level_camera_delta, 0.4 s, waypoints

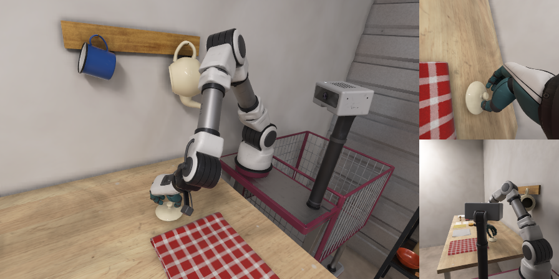R -75 466 542, 12 89 44, -96 0 27, 35, tips 15 22 124, 21 72 125, 4 73 125, -13 73 121. Camera 514, 4 41 91, 99 -11 0

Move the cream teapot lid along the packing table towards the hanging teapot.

R502510505500500500501t500499500i500501500m500499500r500500500
